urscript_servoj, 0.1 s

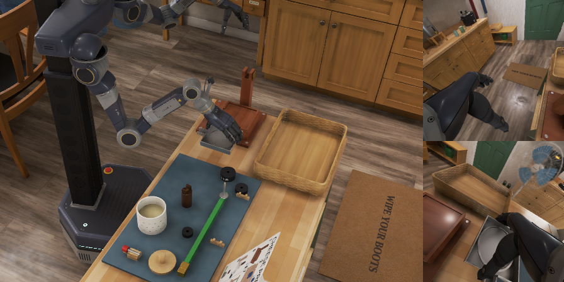R joints 2 27 -15 99 -3 -88 31, 552 -138 123, 5 16 -99, 96 -27 1, 96, tips 14 -21 119, 21 114 120, 4 113 123, -12 113 118, -28 103 103. L joints 59 63 -44 103 43 -100 52, 524 348 292, 18 -27 -95, -82 -57 1, 96, tips 15 12 123, 21 -106 124, 4 -106 125, -13 -107 122, -28 -104 102. Torso joints 570. Base. Camera 695 -1633 1450, -9 73 -68, 99 15 3
servoj([0.0425, 0.4797, -0.2549, 1.7245, -0.0552, -1.5398, 0.5349]) # right
rq_move(0) # right
set_thumb([0.014, -0.021, 0.119]) # right
set_index([0.021, 0.114, 0.120]) # right
set_middle([0.004, 0.113, 0.123]) # right
set_ring([-0.012, 0.113, 0.118]) # right
set_little([-0.028, 0.103, 0.103]) # right
servoj([1.0252, 1.0976, -0.7650, 1.7978, 0.7590, -1.7484, 0.9034]) # left
rq_move(0) # left
set_thumb([0.015, 0.012, 0.123]) # left
set_index([0.021, -0.106, 0.124]) # left
set_middle([0.004, -0.106, 0.125]) # left
set_ring([-0.013, -0.107, 0.122]) # left
set_little([-0.028, -0.104, 0.102]) # left
set_torso([0.570])
set_base([0.000, 0.000, 0.0000])

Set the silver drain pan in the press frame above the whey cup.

servoj([-0.0707, 0.5634, -0.2885, 1.6101, -0.1050, -1.5269, 0.6645]) # right
set_thumb([0.013, -0.004, 0.123]) # right
set_index([0.020, 0.103, 0.124]) # right
set_middle([0.005, 0.105, 0.124]) # right
set_ring([-0.012, 0.108, 0.120]) # right
set_little([-0.028, 0.104, 0.103]) # right
